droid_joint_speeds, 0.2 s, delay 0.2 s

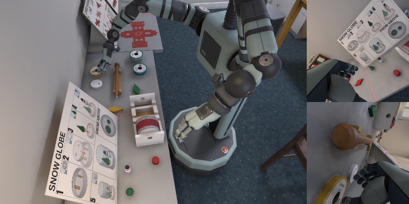R joints 111 21 -25 73 -70 0 -109, 616 -301 42, 75 3 -66, -4 100 0, 39, tips 13 13 104, 18 65 105, 4 65 105, -10 66 102. L joints 162 -11 -63 115 -59 -23 -12, 419 373 290, 0 0 -100, -100 0 0, 81, tips 13 10 103, 18 -89 104, 3 -89 105, -11 -90 102. Torso joints 651. Base. Camera 653 647 839, -23 -59 -77, -93 36 0

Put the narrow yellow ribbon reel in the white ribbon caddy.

[-0.19, 0.04, 0.10, -0.24, 0.04, -0.01, 0.07, 0.52, 0.000, 0.000, 0.000, 0.000, 0.000, 0.000, 0.000, 0.000, 0.000, 0.000, 0.000, 0.000, 0.00, 0.00, 0.00, 0.00, 0.00, 0.00, 0.00, 0.00, 0.000, 0.000, 0.000, 0.000, 0.000, 0.000, 0.000, 0.000, 0.000, 0.000, 0.000, 0.000, 0.000, 0.000, 0.000, 0.00]
